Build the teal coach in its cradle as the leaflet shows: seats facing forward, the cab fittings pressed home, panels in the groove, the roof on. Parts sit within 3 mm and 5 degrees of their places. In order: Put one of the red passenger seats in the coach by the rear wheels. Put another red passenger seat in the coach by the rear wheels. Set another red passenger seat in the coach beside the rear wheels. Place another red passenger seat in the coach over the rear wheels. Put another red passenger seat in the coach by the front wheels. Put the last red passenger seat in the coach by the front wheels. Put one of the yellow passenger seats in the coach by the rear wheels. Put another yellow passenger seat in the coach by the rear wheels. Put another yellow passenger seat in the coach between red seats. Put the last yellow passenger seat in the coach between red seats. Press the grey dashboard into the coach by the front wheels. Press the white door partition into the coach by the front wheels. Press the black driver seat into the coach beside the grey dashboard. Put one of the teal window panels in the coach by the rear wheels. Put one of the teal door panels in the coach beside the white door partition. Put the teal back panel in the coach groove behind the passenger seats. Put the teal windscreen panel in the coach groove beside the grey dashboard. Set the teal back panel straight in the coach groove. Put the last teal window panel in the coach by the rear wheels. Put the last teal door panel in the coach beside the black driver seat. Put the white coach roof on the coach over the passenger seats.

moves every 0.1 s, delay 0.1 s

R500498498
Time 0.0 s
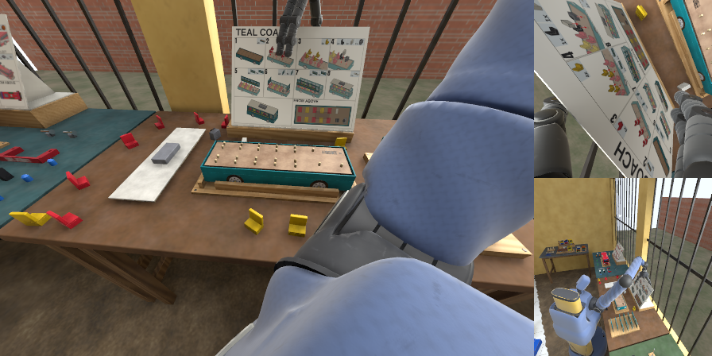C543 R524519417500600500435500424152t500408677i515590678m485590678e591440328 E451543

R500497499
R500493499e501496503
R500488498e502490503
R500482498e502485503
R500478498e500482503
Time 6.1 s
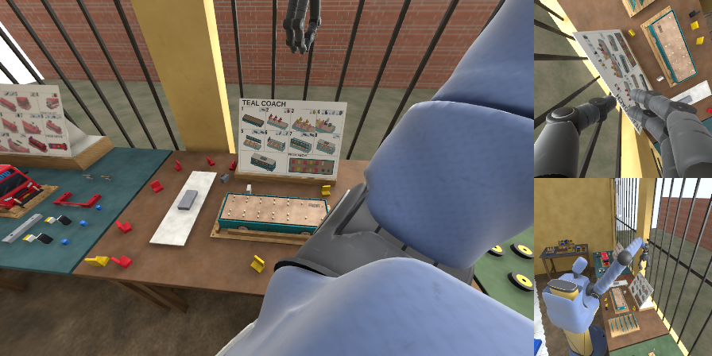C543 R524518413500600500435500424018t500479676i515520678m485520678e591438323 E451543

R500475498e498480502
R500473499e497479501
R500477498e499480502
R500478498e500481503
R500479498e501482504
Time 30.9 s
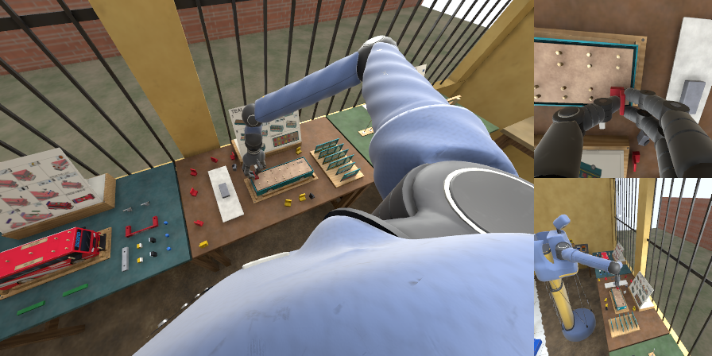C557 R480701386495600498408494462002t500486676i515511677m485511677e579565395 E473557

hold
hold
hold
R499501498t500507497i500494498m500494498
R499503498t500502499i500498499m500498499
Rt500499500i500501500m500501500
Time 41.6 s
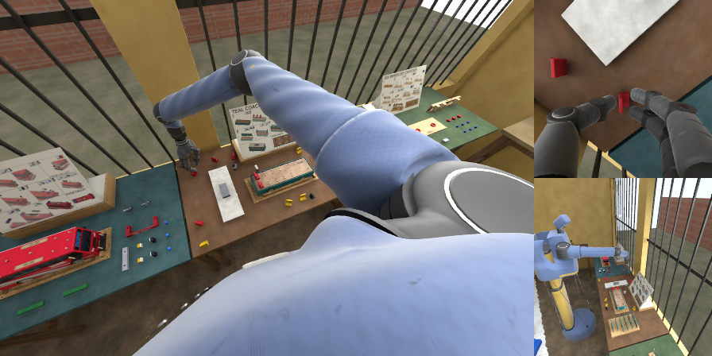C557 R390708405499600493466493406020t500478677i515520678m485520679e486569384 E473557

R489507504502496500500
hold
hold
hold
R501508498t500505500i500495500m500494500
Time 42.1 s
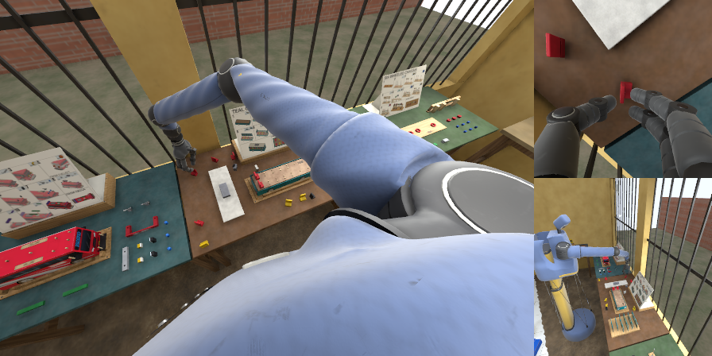C557 R385711407499600495470494405020t500478677i515520678m485520679e477572379 E473557

R501517497t500506500i500494500
R501519497t500506500i500494500m500493500
R500514499t500506499i500494499m500493499
R501508499t500506500i500494500m500493500
R501502499t500501500i500494500m500494500
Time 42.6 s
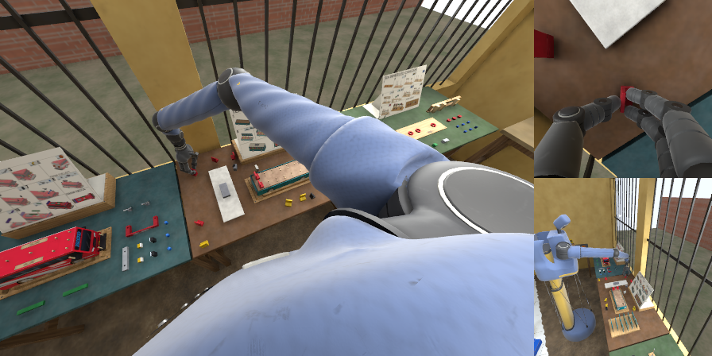C557 R386719407499600494470494405004t500486677i515513678m485512679e476577377 E473557

Rt500503499i500498499m500497499
R501497499t500508496i500495497m500495496
R506488498500494500500t500513494i500493496m500492495
R514478498500487500500i500492496
R531476496500479500500t500512495i500491496m500491496
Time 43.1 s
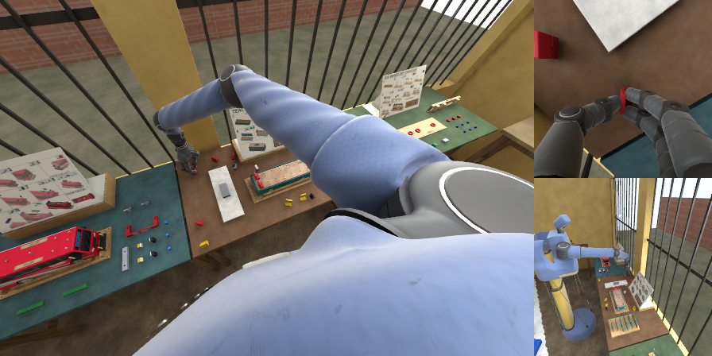C557 R388716407499600495476495403002t500487676i515512678m485511678e478576379 E473557

R547479494500474500500e536468524
R555480494499471500500e538465523
R556481494499470499500
R556481493499470499500e540472517
R555481493499470499500e545480516
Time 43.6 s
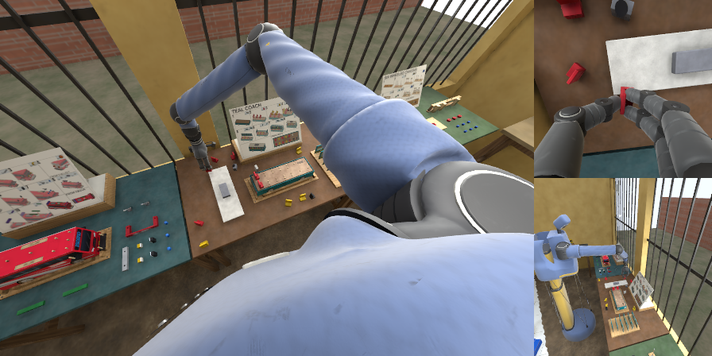C557 R414705404501600496528496404002t500487676i515512678m485511678e498556391 E473557

R555481494499470499500e546481514
R557481493499470498500e549487512
R555481493499470498500e547487509
R556483493499470499500e551492507
R555481494499470499500e552490505
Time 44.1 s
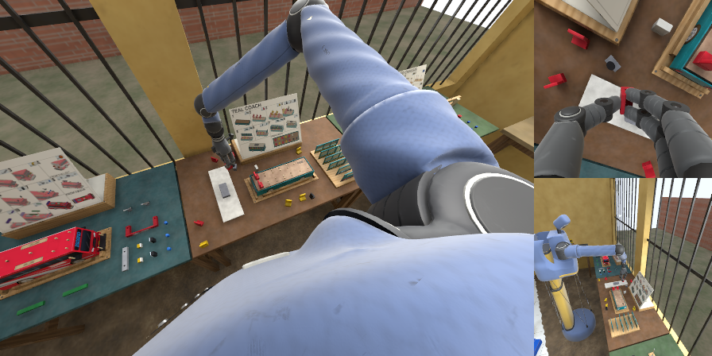C557 R445695401504600498576496435002t500487676i515512678m485511678e526544398 E473557

R555482493499471499500e547482502
R555483493499470499500
R556486493500470499500
R557493494500471499500
R557501494499471499500
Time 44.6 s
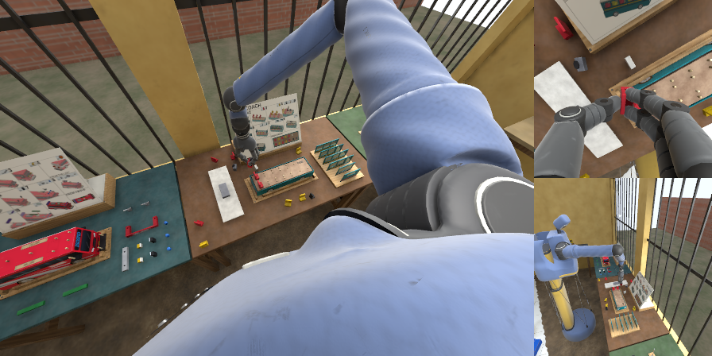C557 R476688398504600501599496487002t500487676i515512678m485511678e554534399 E473557

R553512493499471499500e549514495
R548519494500472499500e557534493
R537522495500478499500e547538493
R522518497500485499500e528531495
R508509498500492499500e513516498
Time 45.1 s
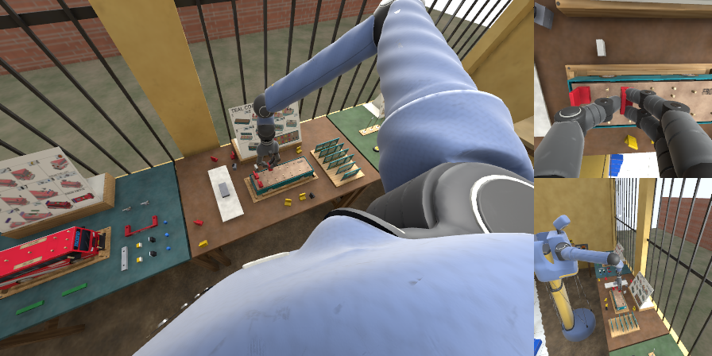C557 R500695396504600502594495534002t500487676i515512678m485511678e581542395 E473557

hold
hold
hold
hold
hold
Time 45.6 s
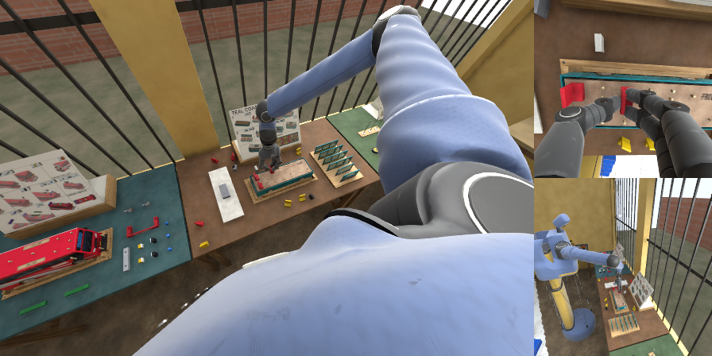C557 R502700396505600502592495539002t500487676i515512678m485511678e584549395 E473557

R500498500
hold
hold
hold
hold
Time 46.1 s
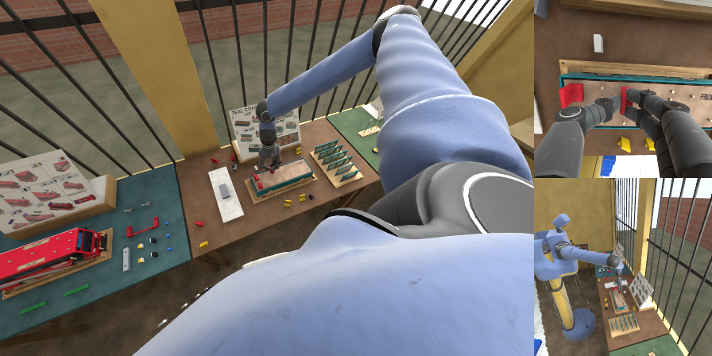C557 R502700396505600502592495538002t500487676i515512678m485511678e584548395 E473557

hold
R501501499500498500500e507510498
R501504499e510516498
R501505498499498500500e508515498
R499504499
R500504498500500500500e504509499
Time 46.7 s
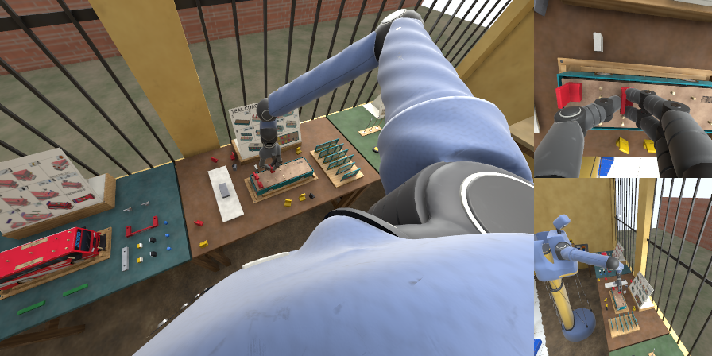C557 R502700396505600502591495541002t500487676i515512678m485511678e586551394 E473557

Re505506499
hold
hold
R499501499t500509497i500493498m500493498
R499503499t500503499i500498499m500498499
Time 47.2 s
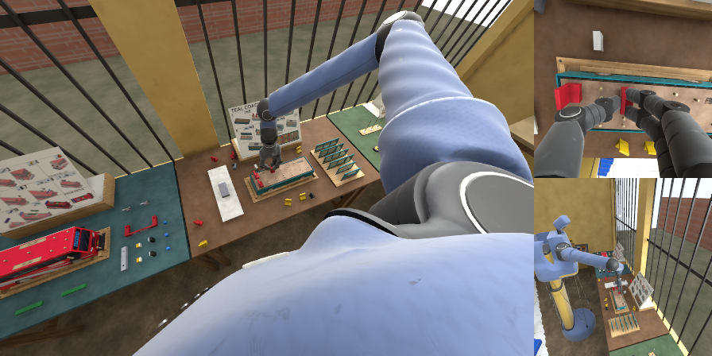C557 R502699396504600501591495541002t500487676i515512678m485511678e587551394 E473557

R499502499t500499500i500501500m500501500e505512498
Rt500498500i500502500m500502500e507510498
Rt500497500i500503500m500503500
Rt500496500i500504500m500504500
Rt500496500i500504500m500505500
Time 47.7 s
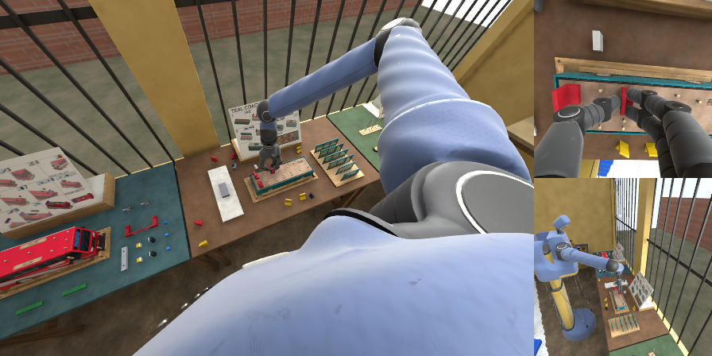C557 R502701396505600501591495541007t500484677i515514678m485513678e588554393 E473557

hold
hold
R499498498
hold
hold
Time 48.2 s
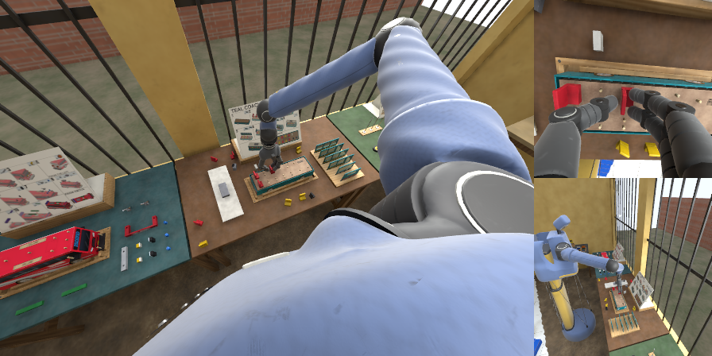C557 R502701396505600501591495541015t500480677i515518678m485518678e588554393 E473557

hold
R499486497500501500500t500498500i500502500m500502500
R495473494501504500500
R481474485501514500500
R466483473500525500500e471499508
R456491466500530499500
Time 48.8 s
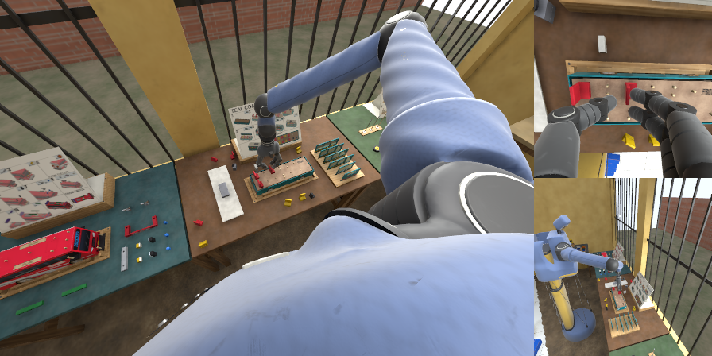C557 R500694394504600502593495536018t500479677i515520678m485520678e587551393 E473557

R452497464500531499500
R453501463499532500500
R455502464500531500500e458516506
R456504463500531500500e454517504
R453506463500532500500e452520502
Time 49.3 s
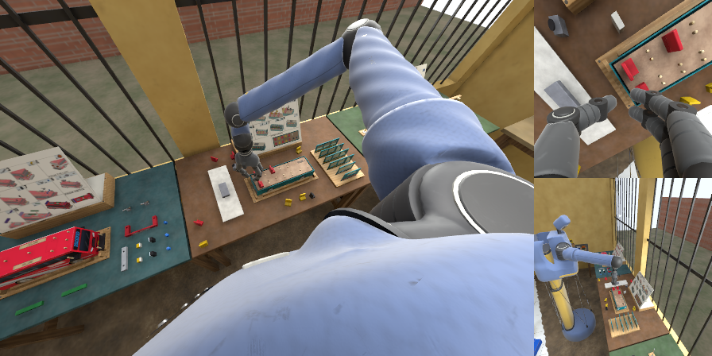C557 R474692374505600499596495473019t500479677i515520678m485520678e563557399 E473557

R455509464500531500500e456521500
R455510464500531501500e457523497
R455511464500531501500
R454511464500531501500
R455511465501531500500
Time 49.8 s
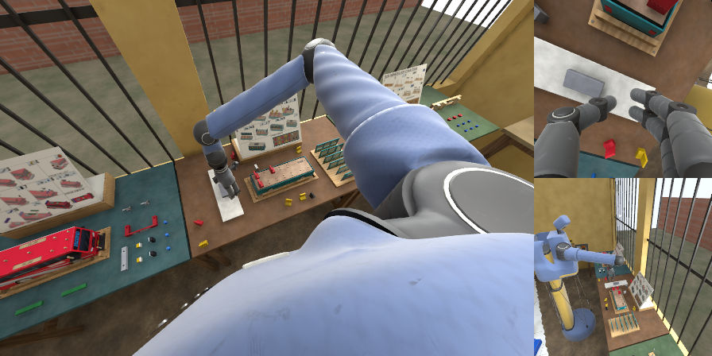C557 R448697355504600496563494422019t500479677i515520678m485520678e535569398 E473557

R455511464501531500500e454521489
R455511463500531501500e450506488
R454510463500532501500e451508486
R456510465500531501500e458520483
R459511467500529501500e465526482
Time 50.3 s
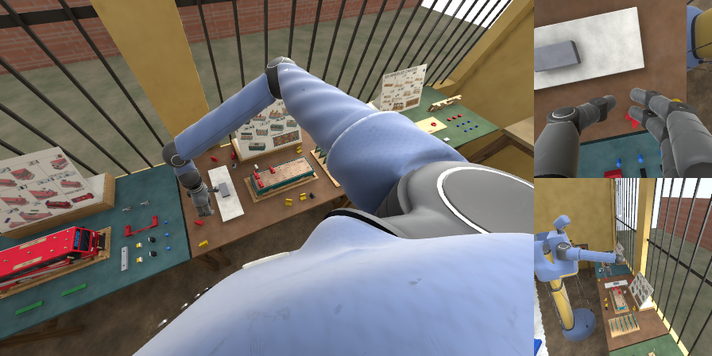C557 R423704335501600495508495400019t500479677i515520678m485520678e507578392 E473557

R468512475500523501500
R480512483501516501500
R491507492501508501500
R498502497
hold
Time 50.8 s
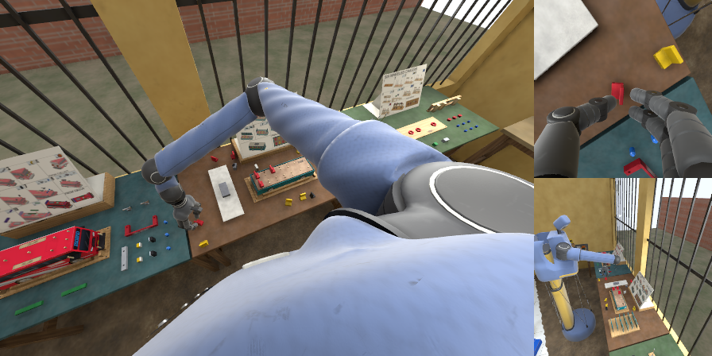C557 R409710324499600495470495405019t500479677i515520678m485520678e494588384 E473557

R500499499500500500500
R500500499t500505500i500495500m500495500
R500507499i500494500
R500515499t500506500i500494500m500494500
R500518499t500506500i500494500m500494500
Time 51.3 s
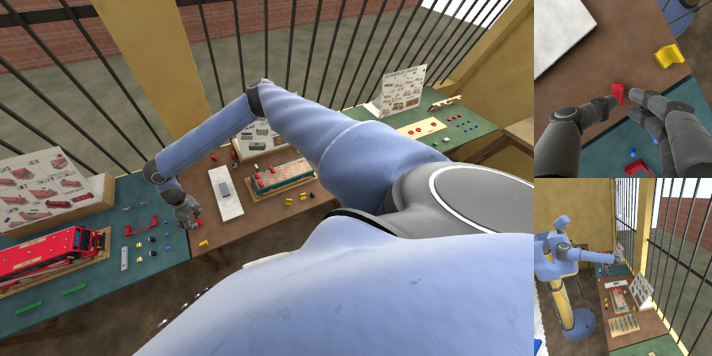C557 R409711324499600495470495405012t500482677i515517678m485517678e494589384 E473557

R499515499t500505500i500494500m500494500
R500508499t500503500i500494500m500494500
R500502499t500504498i500497498m500497498
Rt500508496i500495497m500495497
R500498499t500513494i500492496m500492496
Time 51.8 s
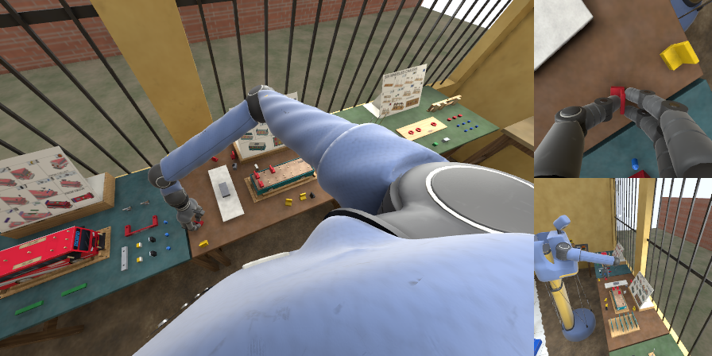C557 R409718324498600495470495405003t500486677i515512679m485512679e495593383 E473557

R505488502500502500500i500491496m500491496
R513477507500505500500
R528475516500509500500i500490496e533482518
R542478523500511500500
R548479527500512500500
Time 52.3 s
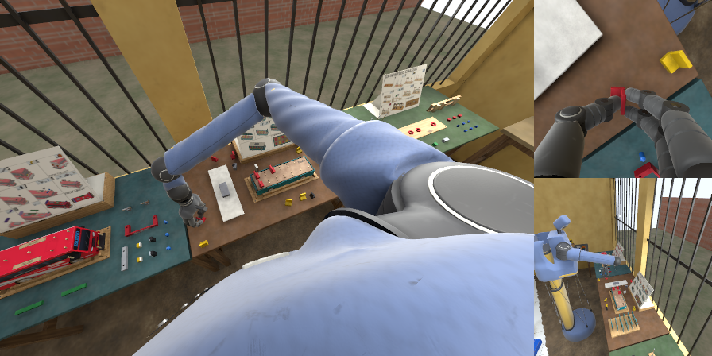C557 R416711328498600495463495407002t500487676i515512678m485512678e503588388 E473557

R549480527499512500500
R548480527499512499500
R548479527500512499500e558482512
R548479527500512499500e560481509
R549479527500512499500e563481506
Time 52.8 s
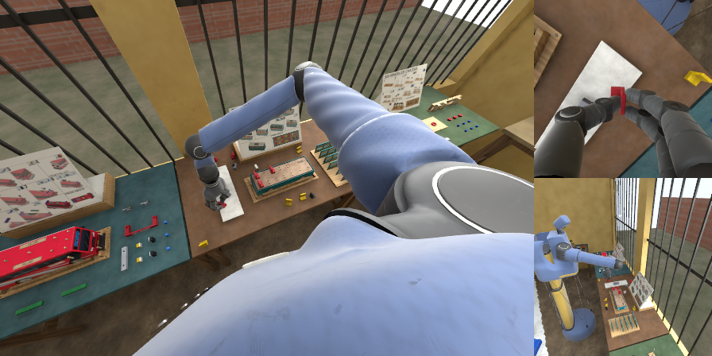C557 R442699344496600496443494418002t500487676i515512678m485512678e535580396 E473557

R549479527500512499500e564481503
R549480527500512499500e564483499
R549482528500512499500e565485495
R549484528500512500500e565483491
R549488528500512500500
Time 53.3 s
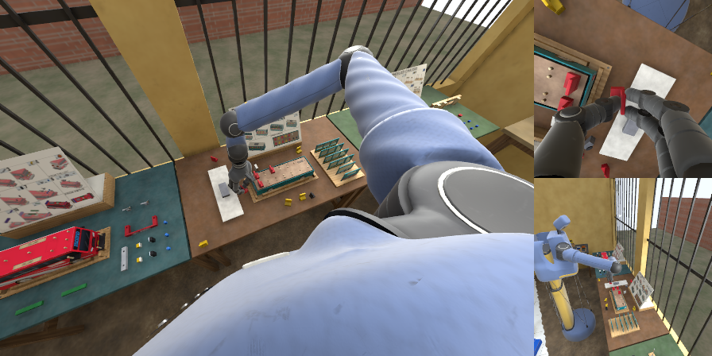C557 R467690358495600497427494432002t500487676i515512678m485512678e570570396 E473557

R550492529500512499500
R551496529500512499500
R549499528500511500500e557493478
R543508524500511500500e545496480
R534517519500510499500
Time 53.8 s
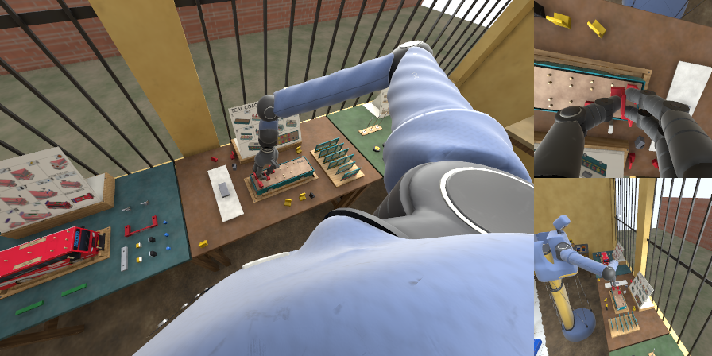C557 R498686376494600497412494453002t500487676i515512678m485512678e603564387 E473557

R520524511500506499500
R506524503
R501514499
hold
hold
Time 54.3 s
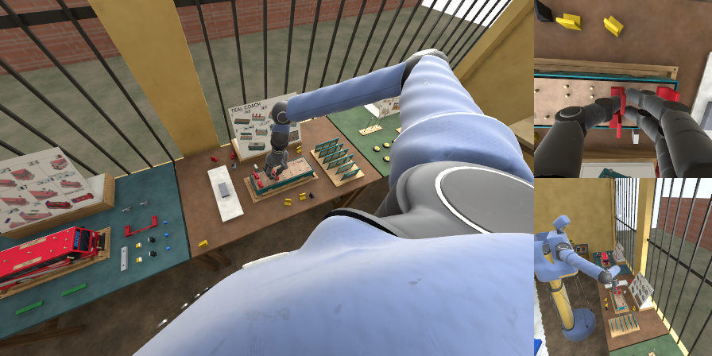C557 R508697382495600497408494462002t500487676i515512678m485512678e611568382 E473557

R500498498501500500500
hold
R500500499
R500502499500500501500
R501505499
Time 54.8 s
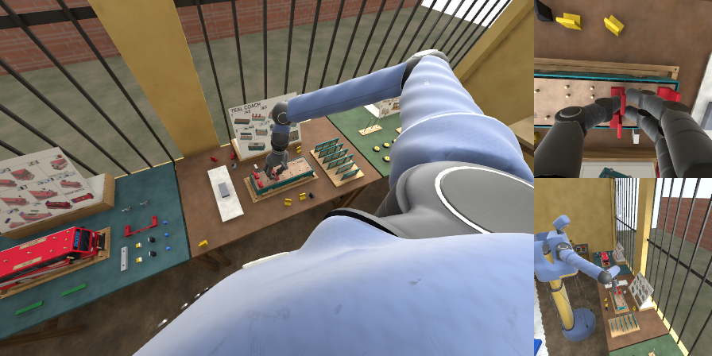C557 R508697382495600498408494462002t500487676i515512678m485512678e611568382 E473557

R501506499
R500504499
R499501499
hold
hold
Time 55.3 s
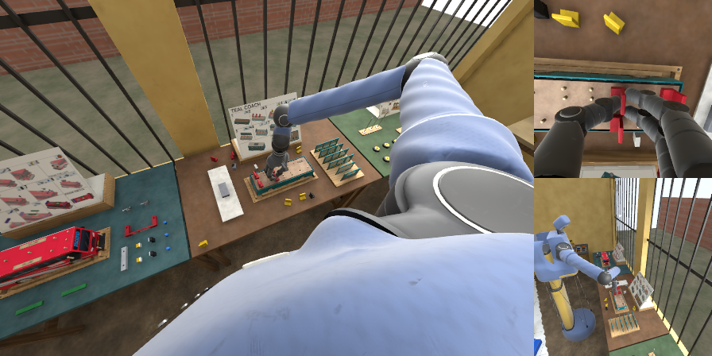C557 R508700383494600498408493462002t500487676i515512678m485512678e612570382 E473557

R499501498t500509496i500493497m500493497
R500503498t500503499i500498499m500498499
R500502499t500499500i500501500m500501500
Rt500498500i500502500m500502500
Rt500497500i500503500m500503500
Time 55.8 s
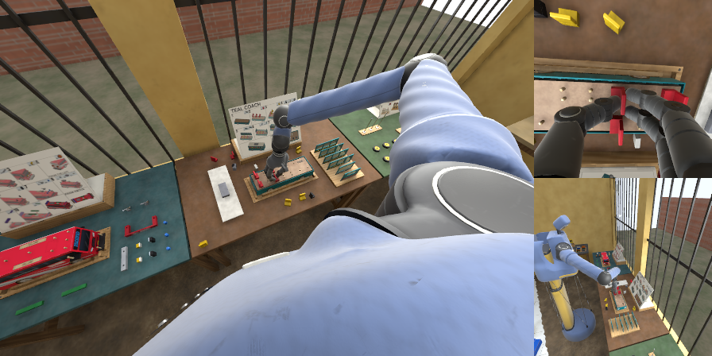C557 R508701383494600498408493462004t500487677i515513678m485513678e612570382 E473557

Rt500496500i500504500m500504500
Rt500495500i500504500m500504500
Ri500503500
hold
hold
R499496498t500496500i500504500m500504500
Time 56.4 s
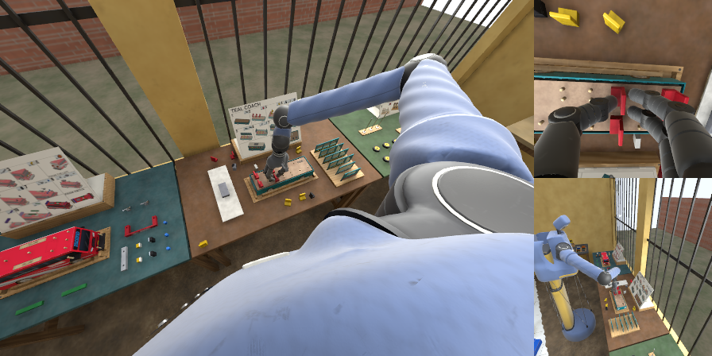C557 R508701383494600498408493462015t500480677i515518678m485518678e612571382 E473557

R499486499500501500500t500488500i500512500m500512500
R495476502500503500500t500487500i500513500m500513500
R483476512500510500500t500491500e489490507
R469481523500517499500e473492515
R459489530500520499500e461499518
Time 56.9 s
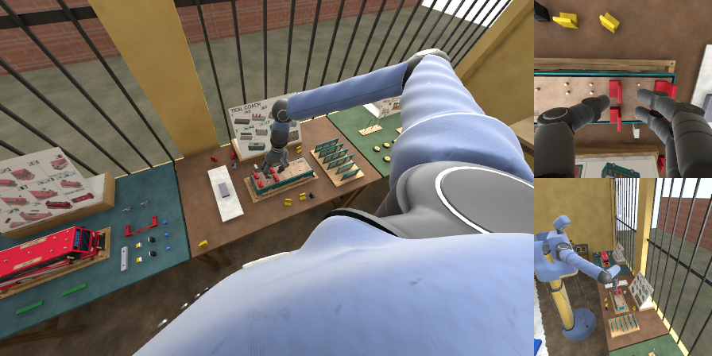C557 R505693385493600499405493468040t500467677i515530678m485530678e610567383 E473557

R456495533501522499500e458504517
R455499534501523499500e455507516
R457501533500522499500e456508514
R457505532501522499500e455510512
R457508532501522499500e454511510
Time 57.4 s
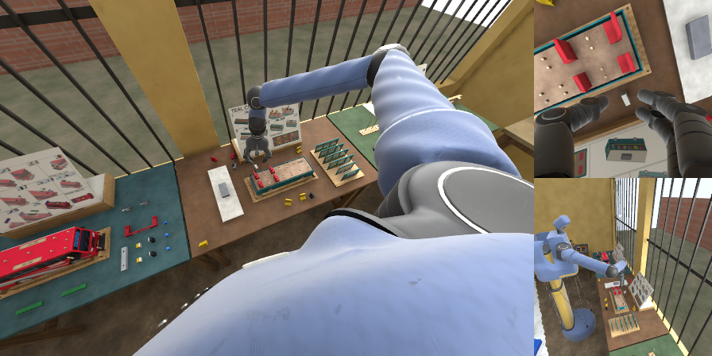C557 R482691404495600500401495510043t500466677i515532678m485532678e586569392 E473557

R457512532501522499500e452513508
R457515532501522499500e449515506
R459517531501521500500e451517503
R459517532501522500500e449517501
R459517531502522500500
